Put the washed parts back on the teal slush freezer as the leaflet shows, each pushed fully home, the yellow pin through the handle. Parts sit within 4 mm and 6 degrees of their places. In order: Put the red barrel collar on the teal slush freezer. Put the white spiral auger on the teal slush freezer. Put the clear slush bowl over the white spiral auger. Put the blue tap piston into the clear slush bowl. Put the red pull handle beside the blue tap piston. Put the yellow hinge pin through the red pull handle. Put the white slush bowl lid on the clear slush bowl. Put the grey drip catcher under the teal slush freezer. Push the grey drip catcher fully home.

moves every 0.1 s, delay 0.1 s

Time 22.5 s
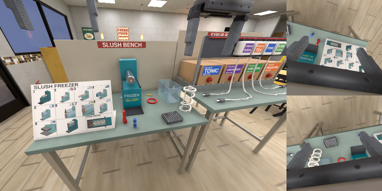C527 R543506317500600500403500477110e589479269 L460494308500600500403500476110e434474250 E486527

hold
R501502500500503500500
R503505500501507501500
R508511499503514502500
R514519499504521503500
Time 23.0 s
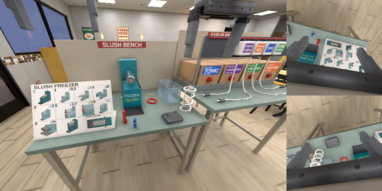C527 R544508317499600501401499484110e590479268 L460494308500600500403500476110e434474250 E486527

R519527498504525504500
R523532498504527505500
R524534497504528505500
R525535497504527506500
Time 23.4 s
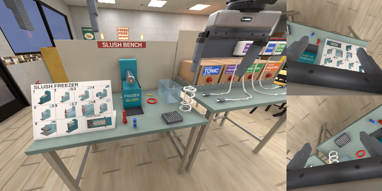C527 R553520316495599509403493522110e601485262 L460494308500600500403500476110e434474250 E486527

R526536497503527506500
R527537497502527506500
R526537497502527507500
R526536497503527508500
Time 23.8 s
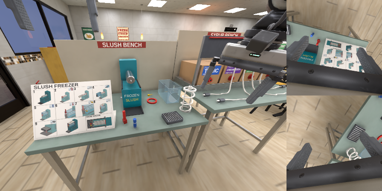C527 R564536315491598516420483558110e615498256 L460494308500600500403500476110e434474250 E486527

R523531497502524507500
R516524498501518505500
R512519499500514504500e507521490
R513518499500514504500e502496474
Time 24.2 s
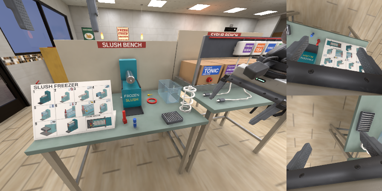C527 R572549314486596523444473579110e625521253 L460494308500600500403500476110e434474250 E486527

R516520498501518506500e499485462
R518523497501522508500
R515519498500520508500
R509512499500514506500
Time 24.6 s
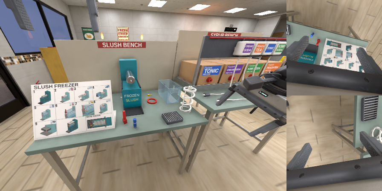C527 R579558314484595528471468590110e625518239 L460494308500600500403500476110e434474250 E486527

R504505500500507503500
R501501500
hold
R500500500500500499500
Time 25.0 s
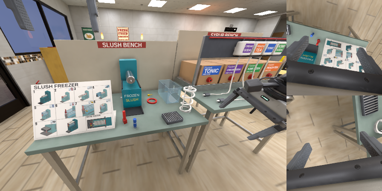C527 R580560313483594530481467593110e625516235 L460494308500600500403500476110e434474250 E486527

hold
hold
hold
R500496500e500496499 L500496500e500496500
R500489500e500488499 L500489500e500489500
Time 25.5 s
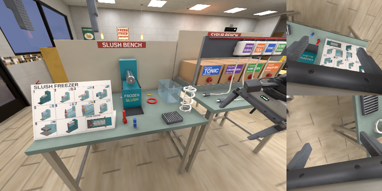C527 R580560313483594530481467593110e625516235 L460494308500600500403500476110e434474250 E486527

R500481500e500482500 L500481500e501482501
R500476500e500479500 L500476500e502479501
R500475500e500479500 L500475500e503478501
R500479500e500479500 L500479500e500479500
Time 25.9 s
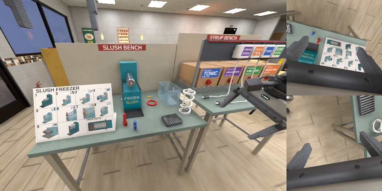C527 R580559313483594530481467593110e625516235 L460493308500600500403500476110e434474251 E486527

R500485500e500480499 L500486500e496480499
L500494500
hold
hold
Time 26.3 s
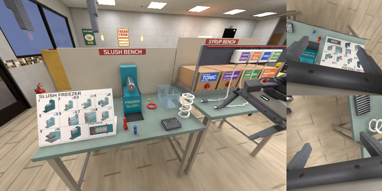C527 R580560313483594530481467593110e625516235 L460494308500600500403500476110e433474250 E486527

hold
hold
B501500499
B505500492
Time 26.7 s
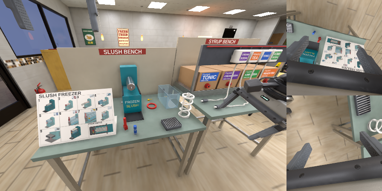C527 R580559313483594530481467593110e625516235 L460494308500600500403500476110e434474250 E486527

B513500479
B523499464
L501501503 B532499452
R501501501 B538498441
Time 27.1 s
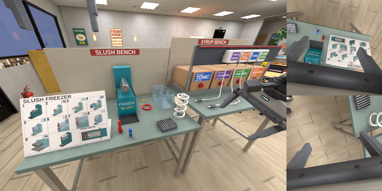C527 R580559313483594530481467593110e625516235 L460494308500600500403500476110e433474247 E486527

B543497433
R501500499500501500500 B546497428
B547497427
B546497427
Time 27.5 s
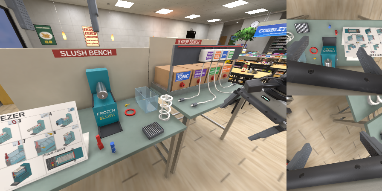C527 R581559313484594530482467593110e625516235 L460494308500600500403500476110e434474246 E486527

B544497431
B540497437
B534498447
B527499458
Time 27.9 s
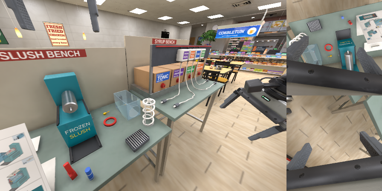C527 R581559313484594530482467593110e625516234 L460494308500600500403500476110e434474247 E486527

R499499500 B519500471
B509500485
R499500500500499500500 L499499498
hold
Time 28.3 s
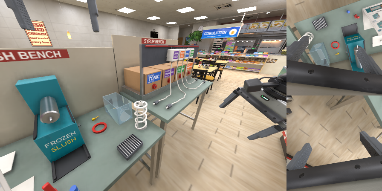C527 R580559313483594530482468593110e625516234 L460494308500600500403500476110e434474250 E486527

hold
hold
hold
L500500500
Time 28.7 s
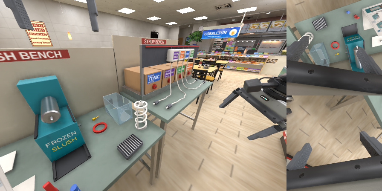C527 R580559313483594530481467593110e625516235 L460494308500600500403500476110e434474250 E486527

hold
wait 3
E510501
E534502
E568504
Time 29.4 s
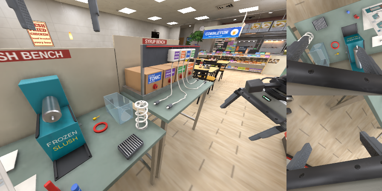C527 R582559312484594530483467593110e625516232 L462494309500600500402500478110e434474252 E487527

E598505
E616507
E616507
E598506
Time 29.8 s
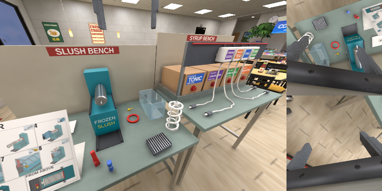C528 R609559273497594534521467592110e617516183 L497493317500600500402500519110e450473276 E511529

E565504
hold
hold
hold
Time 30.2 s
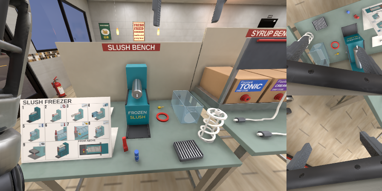C529 R618558241507594533546467583110e600515152 L523493315500600500411500545110e466473288 E527530

hold
hold
hold
L501509507504498500500
L503521515508495500500
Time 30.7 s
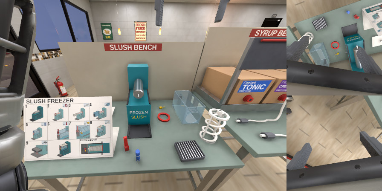C529 R618558240507594533546467582110e600515151 L524493315500600501411500546110e466473288 E527530

L505536525512493500500
L507548533514492500500e489506513
L507554537514492500500e491512522
L508554537513493499500e496513522
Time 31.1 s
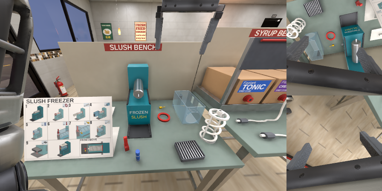C529 R618558240507594533546467582110e600515151 L526510326498598519407492535110e462474291 E527530

L508554536513493499500e499516523
L508554535513493499500e503517522
L509555536512494498500e508516518
L508555536512494498500e510520520
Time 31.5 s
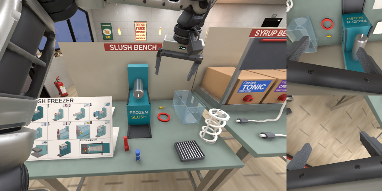C529 R618558240507594533546467582110e600515151 L530534342497593537404487523110e461481301 E527530

L508555536512494498500e510528526
L508555536512494497500e512532526
L508555536512494497500e513535524
L508555534512495497500e514541524
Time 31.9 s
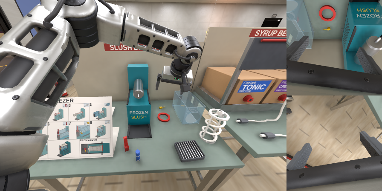C529 R618558240507594533546467582110e600515151 L533558357496586552402488513110e466491311 E527530

L508554534513495497500e515543521
L507554535513495496500e516547519
L507555534513495496500e516552516
L508556534513495496500e517555511
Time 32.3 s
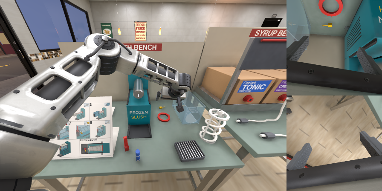C529 R618558240507594533546467582110e600515151 L536582372495575566400491503110e473510320 E527530

L507555533514494495500e519558506
L506553530514494495500e520558500
Re500501499 L504543521512496496500e515548497
L502529512509498497500e510533496
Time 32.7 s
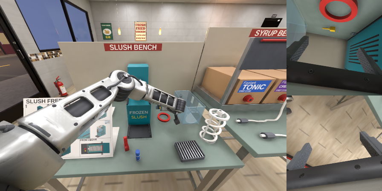C529 R618558240507594533546467582110e600515151 L539605385494562578400498494110e481534323 E527530

L501513506
hold
L499500501
hold
hold
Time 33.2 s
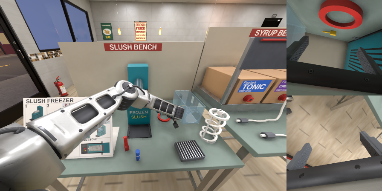C529 R618558240507594533546467582110e600515151 L540610387495557582400500493110e483543322 E527530

hold
L500504500
L500509500
L500516500
L500521500
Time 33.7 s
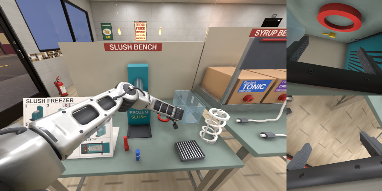C529 R618558240507594533546467582110e600515151 L540613387494557582400500493110e484544322 E527530

L500525500
L500524500
L500518500
L500511500
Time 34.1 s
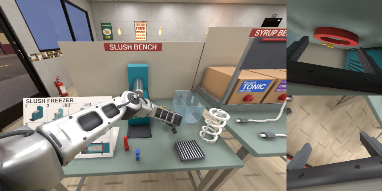C529 R618558240507594533546467582110e600515151 L540623387494558582400500493110e486551319 E527530

L500506500
hold
L500500500
hold
L500500500500500500460
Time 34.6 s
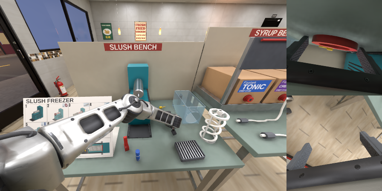C529 R618558240507594533546467582110e600515151 L540625387494557582400500493110e487554318 E527530

L500500500500499500460
L500500500500499500460
L500500500500500500490
L500500500500501500490
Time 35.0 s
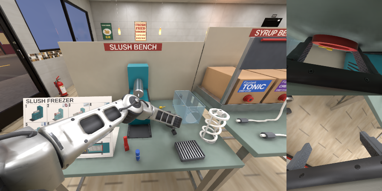C529 R618558240507594533546467582110e600515151 L539625387494557582400500492092e488554318 E527530

L500500500500500500490
hold
hold
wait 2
L500494500
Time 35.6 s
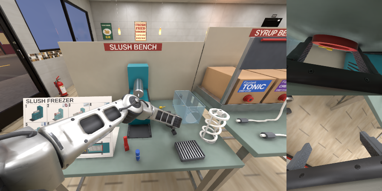C529 R618558240507594533546467582110e600515151 L539625387494557582400500492092e488554318 E527530

L500485498
L499471491500498497500
L498460481500495493500
L496455473499490486500
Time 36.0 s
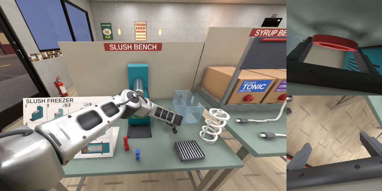C529 R618558240507594533546467582110e600515151 L539619385494558582400502492092e485548320 E527530

L493457470498485480500
L490460470498483477500
L488464472498482477500
L486467475499481477500
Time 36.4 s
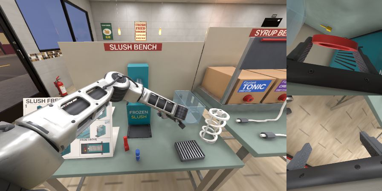C529 R618558240507594533546467582110e600515151 L537600373495561579408527473092e475534325 E527530

L486469477499481477500
L485472478498481478500
L484474480498481478500
L484475481498481478500
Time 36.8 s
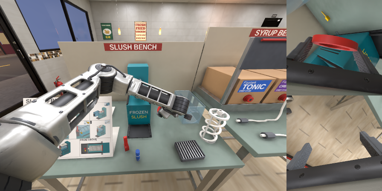C529 R618558240507594533546467582110e600515151 L531587363495564576432554450092e465529327 E527530

L484477482498480478500
L484479484498480478500
L483480485498480479500
L483481486498479479500
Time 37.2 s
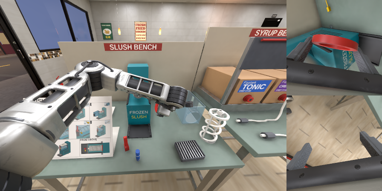C529 R618558240507594533546467582110e600515151 L524577355496568573470569434092e456527328 E527530

L483482487498479479500
L483484489498480480500
L483486490498480481500e484492498
L483487491497479481500e484488497
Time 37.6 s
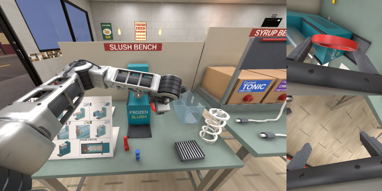C529 R618558240507594533546467582110e600515151 L516569349496572570513569429092e448527328 E527530

L483487492497478480500e482488496
L483490494498478480500e482489495
L484492496498478481500
L484493497497478482500
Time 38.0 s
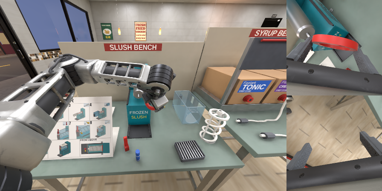C529 R618558240507594533546467582110e600515151 L509564346497575566554557438092e441522326 E527530

L484495499497478482500
L484497502498478482500
L485500505498478482500
L486504508498477483500
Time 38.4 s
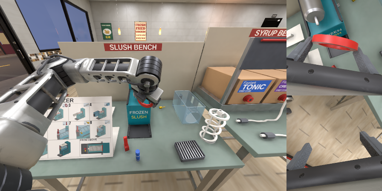C529 R618558240507594533546467582110e600515151 L502562345497579562584535459092e433524325 E527530

L487507512497477483500
L488513519497477483500
L490517524498479484500
L493518523499486490500
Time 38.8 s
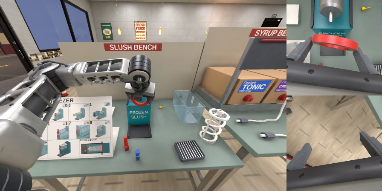C529 R618558240507594533546467582110e600515151 L496565351497582557599510490092e426529324 E527530

L496515519500493496500e496504499
L499508511500498499500
hold
hold
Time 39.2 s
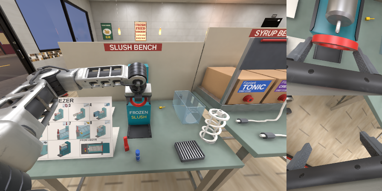C529 R618559240507594533546467582110e600515151 L494571359497583556600500504092e424532323 E527530

hold
L499499510
L498499520499500499500
L499499522
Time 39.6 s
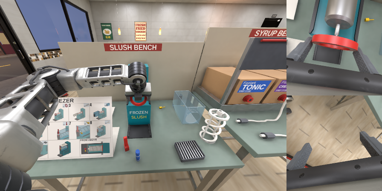C529 R618559240507594533546467582110e600515151 L494571362497583555600500504092e424532323 E527530

L499499520
L500500518
L499500520
L499500527
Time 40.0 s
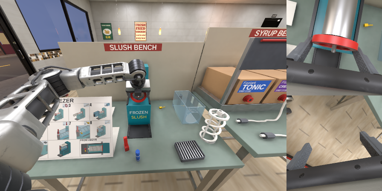C529 R618559240507594533546467582110e600515151 L494571370498584555600500504092e425532323 E527530

L498499535
L498498542501500500500
L498498545
L498497547
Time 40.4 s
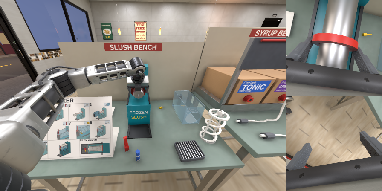C529 R618559240507594533546467582110e600515151 L493571386498584554600500504092e429533325 E527530

L498497547
L498497547
L498497545
L499497534
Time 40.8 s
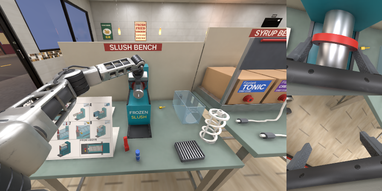C529 R618559240507594533546467582110e600515151 L492571406498584554600500504092e439533327 E527530

L499497522
L499497515
L500497512
L500497507
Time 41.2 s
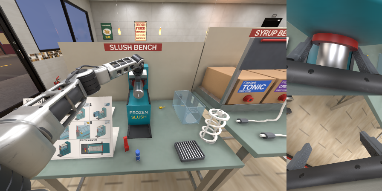C529 R618559240507594533546467582110e600515151 L492571416498584554600500504092e449533329 E527530

hold
hold
R498500507501496497500 L500498501
R496500516501492493495 L500500501501500500518
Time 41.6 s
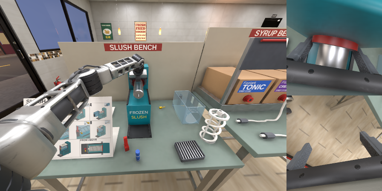C529 R618559240507594534546467583110e600515151 L492571417498584554600500504092e451533329 E527530

R492500530501488489500
R489500542501485486500
R489501541501486487500 L502501500
R493501528501491491500 L502499499
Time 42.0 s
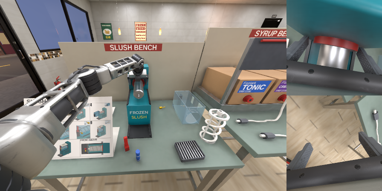C529 R614558254516591537523460589105e610521161 L491571417498584555600500504110e451533329 E527530

R496500519501495495500 L501497498
R496500516501496496497 L501496497
R496500517500496495500 L500497498
R495499517500495495500 L499497498
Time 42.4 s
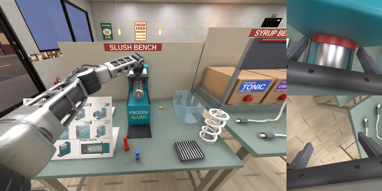C529 R612559262521589540512457590102e621545180 L492570416498584555600500504110e450533329 E527530

R495500517500495495500 L500496498
R495501519500495494500 L501494497
R490501535500491491500e502507545 L501483492
R485500551499487487497e502497555 L500471486
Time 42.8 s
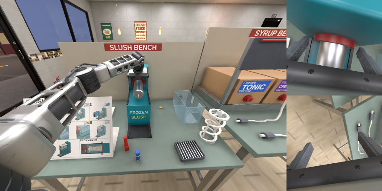C529 R610559271525587541501457590102e623552194 L492567415498584555600500504110e449532329 E527530

R483500560499485483500e499485557 L500464482
R483501561499485482500e497477550 L498463480499502500500
R485502559498486483500e493474547 L490470471500505498500
R486502556498487484497e489483545 L481480462501508496500
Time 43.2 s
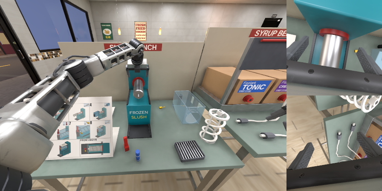C529 R603559296537581545472463589099e623547218 L491552407499584555600499502110e444526327 E527530

R485503557497487484500 L473487455502510495500e438502482
R485505560496486483500 L470489451502510495500e438505476
R486507561495486481500 L469491449501510495500e443507472
R488510560494486479500 L468492449501509496500e448509468
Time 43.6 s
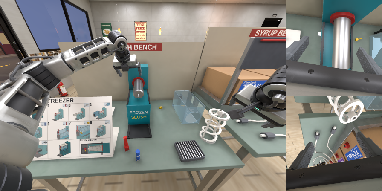C529 R597560321547574549448479582096e616542239 L480546387513581557599492488110e419526320 E527530

R492512549495488481500 L467493449502509496500e451511463
R497513532496491487500 L467494449502509496500e453513458
R501509516498495493500 L468493448502510495500
R502505505 L468494448502510495500
